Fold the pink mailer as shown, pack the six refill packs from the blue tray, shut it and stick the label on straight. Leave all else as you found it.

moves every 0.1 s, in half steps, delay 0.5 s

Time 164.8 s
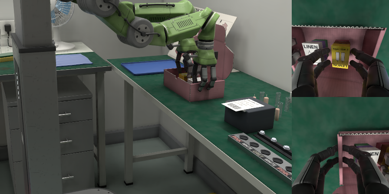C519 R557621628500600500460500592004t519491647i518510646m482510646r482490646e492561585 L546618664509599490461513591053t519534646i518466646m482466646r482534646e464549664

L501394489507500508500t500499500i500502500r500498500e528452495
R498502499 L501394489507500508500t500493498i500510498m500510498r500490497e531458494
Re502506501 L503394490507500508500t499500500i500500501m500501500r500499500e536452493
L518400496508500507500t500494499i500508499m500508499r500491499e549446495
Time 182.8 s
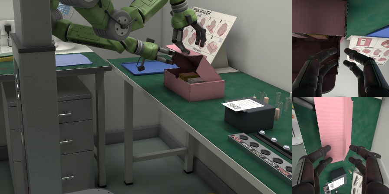C519 R545584637534593515585463537046t519469646i518531647m482530647r482470647e475554576 L524604676585534539457503590019t519518647i518483647m482483647r482517647e396563670

L547492542474504554500e639518506
L555490544471506560500
Rt500501501 L564492542472506562500i500499500
L578500529475504557500t500505500i500495500m500495500r500505500
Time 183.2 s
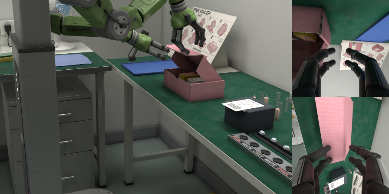C519 R545583637535593515585462537046t519469646i518531647m482530647r482470647e474554576 L521603689576554536456501590034t519525647i518475647m482475647r482524647e400560657

L596508512480502548500t500506500i500495500m500495500r500505500
Rt501500500 L606516495484502541500
L606518486485500535500t500502500
L597520469487500527500
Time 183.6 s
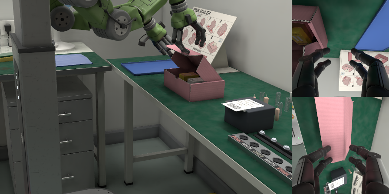C519 R545583637534593515585462537046t518469646i518531647m482530647r482470647e474554576 L531602698550584521459501591052t519534647i518466647m482466647r482534647e433561662

L583524445491500520500r500501500
L566528422494500515500
L553530408495500509500
L539540405497498505500
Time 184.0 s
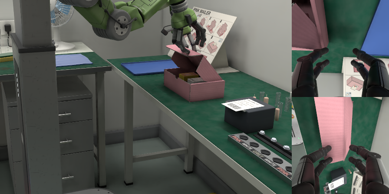C519 R545584637534593515585463537045t518470647i518531647m482530647r482470647e474554576 L551606699518598508461500592062t519540647i518461647m482461647r482539647e471550673

Rt500499499 L521554409
R491512500502500497500 L507550430498500499500
R476536498506500490500 L499528465
R468554500508500482500
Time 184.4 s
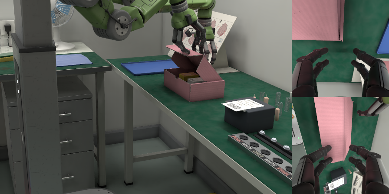C519 R545584637534593515585463537045t519470647i518531647m482530647r482470647e474554575 L568611687502600501461500592063t519540647i518461647m482461647r482539647e492539671

R470558504510500478500
R479548509512500475500 L497500501500500500500
R492532510513500473500t500500501r500498500e473524458
R501520510513498473500i500498500m500498500r500502500e479520463 Le502498501
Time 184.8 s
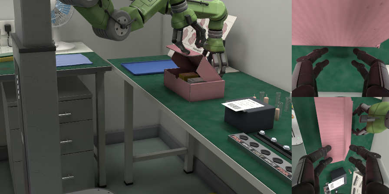C519 R545585637536592516584460536045t519470646i518531647m482530647r482471647e471556573 L572620670499600500461500592063t519540647i518461647m482461647r482539647e498538666

R503518506512498475500t500504500i500492499m500492499r500508499e482516467 L497502501e502494501
R504516505510498478500t500509498i500487497m500487497r500513498e490504481 Le502496501
R506518506510500483500t500510497i500485496m500485496r500516496
R504518505507500488500t500505499i500491498m500491498r500510498
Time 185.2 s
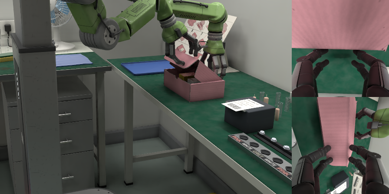C519 R540596638551584521577445533046t519469646i518531647m482530647r482471646e464561562 L572620670500600500461500592063t519540647i518461647m482461647r482539647e498538666

R503520502t500503499i500493498m500492498r500509498 Li500499500
R502526501
R499530502t500506499i500491498m500490498r500512498
R494536499i500493499m500492499
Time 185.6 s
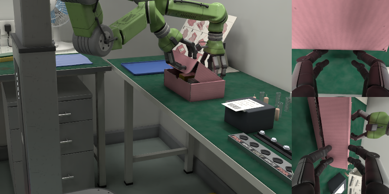C519 R541599639563573527567431529033t519475646i518524645m482524646r482476645e461563557 L572621670500600500461500592063t519540647i518461647m482461647r482539647e498538666

R492542498t500496503i500508504m500508504r500495503
R492546498t500487503i500514503m500513503r500486503
R497542498t500488502i500513503m500512502r500482504 Li500497500
Rm500504500r500484502
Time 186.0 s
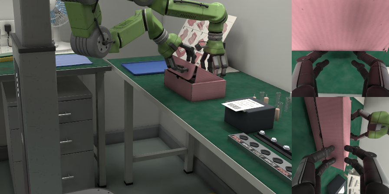C519 R542603639566570528564428527021t519480644i518517643m482517643r482480644e460564555 L572621670500600500460500592062t519540647i518461647m482461647r482539647e498538666

Ri500498500m500497500r500490501 Li500497499
R494502494t500504500i500494499m500494499r500505500
R485486485t500508498i500487497m500487497r500514497
R480470478t500512497i500481496m500481496r500521495
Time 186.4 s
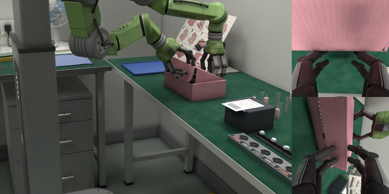C519 R540607639567568529563427526043t519474647i518533647m482534647r482476646e460565554 L572620670500600500460500592062t519540647i518461647m482461647r482539647e498537666

R479458477
R482468483t500492502i500500501m500500501r500493502
R490484492t500487503 Li500500501
Rt499486503r500487503
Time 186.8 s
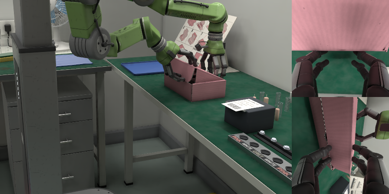C519 R540608638566569529563428527049t519473646i518537647m482538647r482469647e459564553 L572621670500600500460500592064t519540647i518460646m482461647r482539647e498538666

Rt499490502
Li500501500
hold
Rt500498500
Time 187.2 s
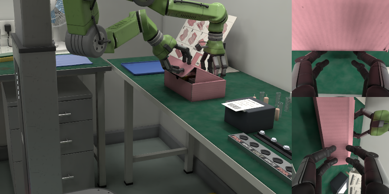C519 R536601634566569529564428527031t519478645i518524645m482524645r482480645e457562549 L572621670500600500461500592065t519540647i518459646m482461647r482539647e498538666

R497498501t500499500 Li500501500
Rt500501500
Rt500502500 Li500502500
Rt501503499
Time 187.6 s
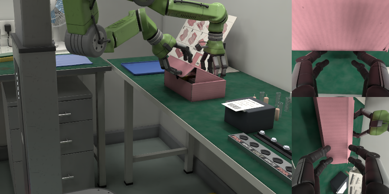C519 R536601634566570529564428527046t518467647i518529647m482529646r482471647e457562549 L572621670500600500461500592065t519540647i518459647m482461647r482539647e498538666

Rt501503499
Rt501503499
Rt500502500
R498496503t500502500
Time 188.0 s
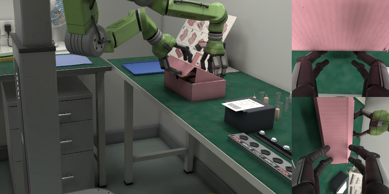C519 R536601634566570529564428527046t518467647i518529647m482529646r482471647e458562549 L572621670500600500460500592064t519540647i518460647m482461647r482539647e498538666

R499486513500498500500
R504482521500496500500
R511490517
R514502512i500499500r500501500
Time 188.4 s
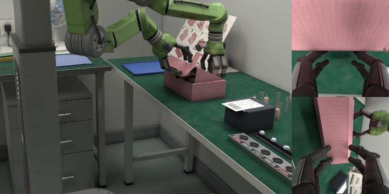C519 R536601634566570529564428527043t519470646i518529647m482529646r482471647e458562549 L572621670500600500460500592063t519540647i518460647m482461647r482539647e498538666

R516508509t500504499i500494499m500494499r500507499
R516510509t500508498i500488497m500489497r500512497
R516510509t500510498i500485496m500485497r500516496
R514512508t500506499i500492498m500492498r500511498
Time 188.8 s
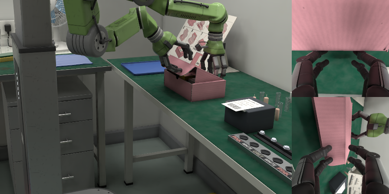C519 R537599637565570530564428528042t519471646i518529647m482529646r482471647e459562552 L572621670500600500460500592063t519540647i518461647m482461647r482539647e498538666

R510514506t500506499i500491498m500491498r500511498 Li500500499
R507516504t500503499i500495499m500495499r500509498
Rt500502500i500497500m500498500r500507499
Rt500499501i500501502m500502502r500504501 Li500499500
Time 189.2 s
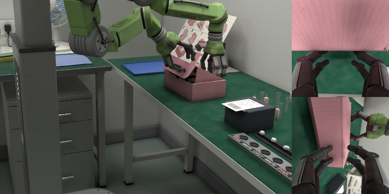C519 R541600639565570529564429529028t519477645i518521645m482522645r482476645e460563555 L572621670500600500460500592063t519540647i518461647m482461647r482539647e498538666

Rt500498501i500504502m500504502r500502501
Rt500498501i500504502m500505502r500500501
Rt500497501i500504501r500499501 Li500499500
Rm500503501r500498501
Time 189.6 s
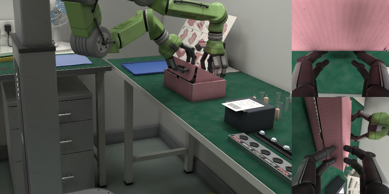C519 R542603639565570530564428528016t519482644i518514643m482515643r482480644e460564556 L572621670500600500460500592062t519540647i518462646m482461647r482539647e498538666

R502504501499500502500i500503501m500503501 Li500498500
R502504501496500511500t500499501
R499506502491498520500r500498501
R501506503490498522500t500499500i500501500
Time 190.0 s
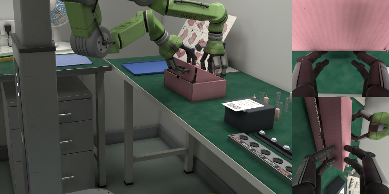C519 R543603640565570529564428528022t519480645i518518645m482519645r482481645e460564556 L572621670500600500460500592063t519540647i518461646m482461647r482539647e498538666

R501508503491500520500m500501500
R500512500493500517500
R498514499494500510500
Li500497501
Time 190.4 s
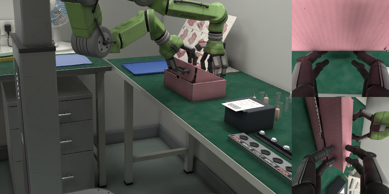C519 R543603639561574528568433530026t519479646i518521646m482522646r482479645e462564559 L572621670500600500460500592063t519540647i518461646m482461647r482539647e498538666

hold
hold
R492508498499500502500 Li500498500
R487514495498500503500
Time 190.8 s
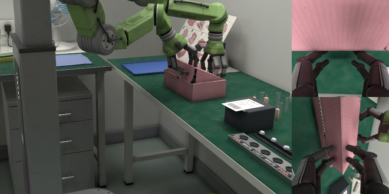C519 R543605640550583524576444534029t519477646i518522646m482523646r482477646e465563564 L572621670500600500460500592063t519540647i518461646m482461647r482539647e498538666

R483520493497500505500t500499500i500501500m500501500r500499500
R483520493497500505500i500499500m500499500
R486518492497500505500t500498500i500500499m500501500r500498500
R488518493497500505500t500498500i500500499r500497500 L500496500i500500499
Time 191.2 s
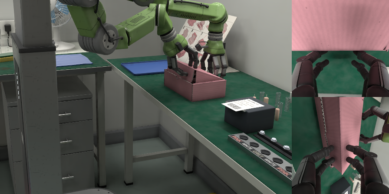C519 R542606640550584523576445534030t519477646i518523646m482523646r482477646e465563564 L572621670500600500460500592064t519540647i518460647m482461647r482539647e498538666

R490520494497500505500t500494500i500504499m500505499r500493500 L504490505500498500500i500501500
R490520497497500505500t500494500i500505500m500505499 L508480511500496500500i500502500
R493518496497500505500i500505500 L505454516
R495518497497500505500m500503500 L494432519t500497500i500503500m500503500r500497500
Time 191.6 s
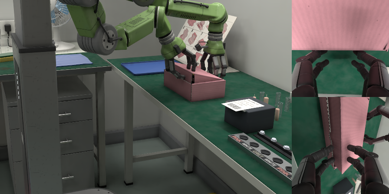C519 R540610638547586522578448535034t519476646i518526647m482526647r482476646e464563563 L572621670500600500461500592065t519540647i518459647m482461647r482539647e498538666

R496516500i500502501m500500501 L469424531t500492500i500508500m500508500r500492500
R496514500498500503500 L443432544t500488500i500512500m500512500r500488500
R497514501t500499501i500500501 L424446550t500488500i500512500m500512500r500488500
R497516501i500498500m500498500 L422458546t500493500m500503500r500493500
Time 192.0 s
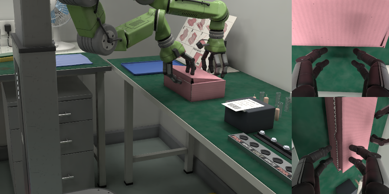C519 R538614638544588520580452536046t519470646i518531646m482532646r482470646e464563563 L573616672500600500459500591064t519540647i518460647m482461647r482539647e498535667

R497512501e502500501 L429472538t500495499i500507498m500507498r500493498e441518511
Ri500497500m500497500 L441482529t500498500i500502500m500503500r500498500
Rr500499500 L464492515i500502500m500503500r500498500
L485498506t500495499i500507499m500506499r500493499
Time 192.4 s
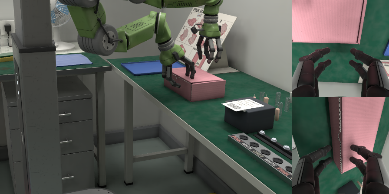C519 R538617637542589519581454537048t519469646i518534647m482533647r482470646e465564564 L564602681501600500459500591042t519528647i518470647m482471647r482529647e487536670

Ri500496500m500496500 Lt500499500i500501500m500501500r500499500
Rm500496500 Lt500495499i500506499m500507499r500494499
R498506499i500495500m500496500 Lt500501501i500499501m500499501r500502501
R498506499i500495499m500496500 L498498499
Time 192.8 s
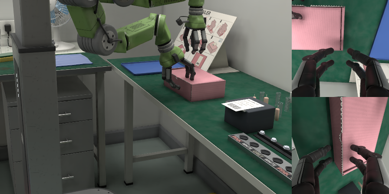C519 R537618637542589519581454536049t519469647i518534647m482533647r482469646e465564564 L552597687501600500459500591033t519524647i518475646m482476647r482524646e476539671

Rm500496500 L498496499
Ri500495499m500495500 L497496498t500501500
Ri500495499 Li500499500m500499500
hold
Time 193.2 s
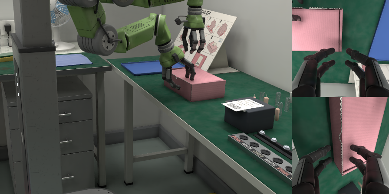C519 R538618637542588519581453536048t519469647i518533647m482532647r482469646e465564564 L552597687500600500459500591024t519520646i518480646m482480646r482520646e477539671

Ri500495499
hold
R498484495t500506500i500494500m500493500r500505501
R501446489500500504500t500512499i500489500m500488499r500510500
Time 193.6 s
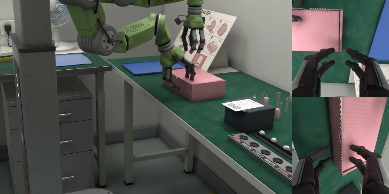C519 R538618638543588519581453536047t519469647i518531646m482532647r482469646e465564564 L551597687500600500459500591029t519522647i518478647m482478647r482522647e476539671

R520424481500500504500t500513499i500489500m500488499r500512500
R545436463496500507500t500506500i500496501m500495500r500507500
R568456451495500509500t500504500i500496500m500496500r500505500
R579472448495500509500t500502499i500496499m500497499r500504499
R582482447495500509500t500509497i500486496m500487496r500513496
R583484445495500509500t500501499i500498499m500498499r500503499
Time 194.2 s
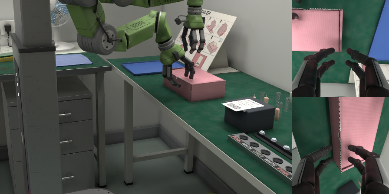C519 R538611636541589519581455536031t519477647i518524646m482524647r482475647e464562564 L552597687500600500459500591029t519522647i518478647m482477647r482522647e476539671

R581484444495500509500t500506498i500492497m500492497r500509497
R581484444494500506500t500496502i500505502m500505502r500495502
R580484446494502506500
R580484446495502509500
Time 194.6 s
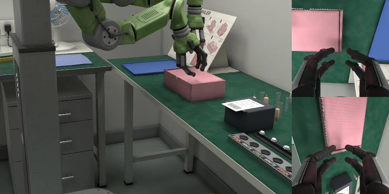C519 R553603626535592517584461538019t519483646i518518646m482518646r482482646e471560571 L551597687500600500459500591029t519522647i518478647m482477647r482522647e476539671

R574484441496500507500
R563484432
R529490422501500494500
R488496415506500485500
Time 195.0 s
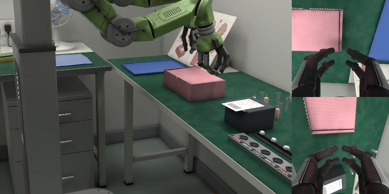C519 R570600614529595514586468539012t519486645i518513645m482513645r482487645e485557576 L551597687500600500459500591029t519522647i518478647m482477647r482522647e476539671

R455500411510500478500
R442502415511498476500
R438506418510498474500
R440508419510500474500
